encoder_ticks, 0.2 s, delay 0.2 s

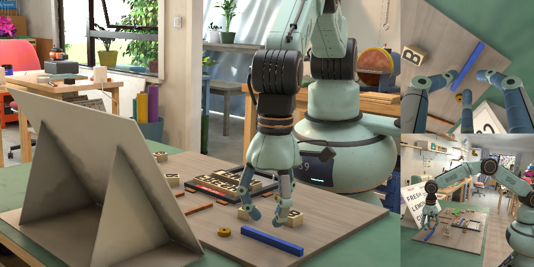R joints -22 51 64 -2 59 22, 582 245 72, 0 1 -100, 100 2 0, 34, tips 0 -25 147, 21 13 146, -22 12 147. Torso joints 290. Base. Camera 1264 735 412, -69 -68 -23, -70 71 2
1796,2625,2776,2022,2718,2296,34,0,-25,147,21,13,146,-22,12,147,290,0,0,2048

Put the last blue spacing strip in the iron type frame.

1796,2657,2771,2014,2690,2307,34,0,-25,147,22,12,146,-22,13,147,290,0,0,2048
